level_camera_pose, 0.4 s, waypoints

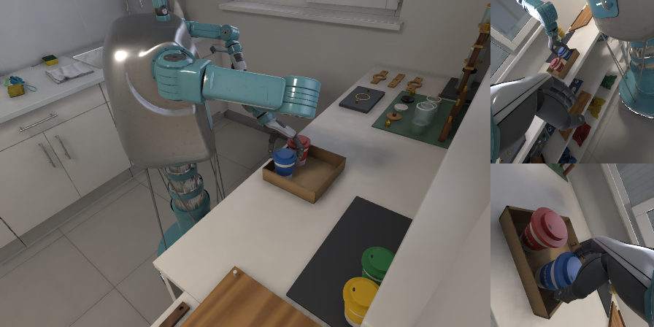R 87 650 832, -5 97 -25, 97 -2 -26, 78, tips 14 3 124, 21 97 126, 4 96 125. L -64 579 1261, 0 100 0, -44 0 90, 29, tips 15 -25 124, 21 -69 125, 4 -69 125. Base. Camera 743, -5 63 78, 100 7 0
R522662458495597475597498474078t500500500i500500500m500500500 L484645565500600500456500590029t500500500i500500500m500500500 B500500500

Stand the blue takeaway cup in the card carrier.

R522663458495597475597499474080t500498500i500502500m500502500 L484645565500600500456500590030
